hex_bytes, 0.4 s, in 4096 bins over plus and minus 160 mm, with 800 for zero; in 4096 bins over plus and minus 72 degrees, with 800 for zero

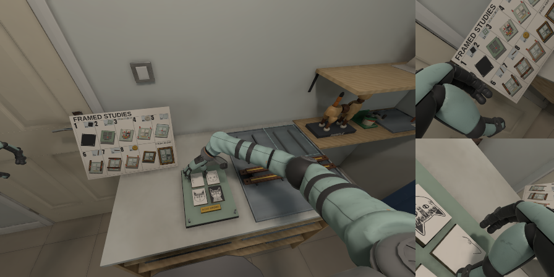R -45 603 398, 0 100 0, -98 0 -20, 62, tips 14 2 105, 20 76 106, 5 79 106. L -524 356 256, 0 100 0, -5 0 -100, 30, tips 12 -18 104, 17 -61 105, 4 -61 105. Base. Head -12 42. Camera 667, 0 69 72, 100 -1 0

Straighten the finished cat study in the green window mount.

A166366DF80180380839B7F38048008008138008008008008008008008008008009E8800800800800800800800800800800800800800800
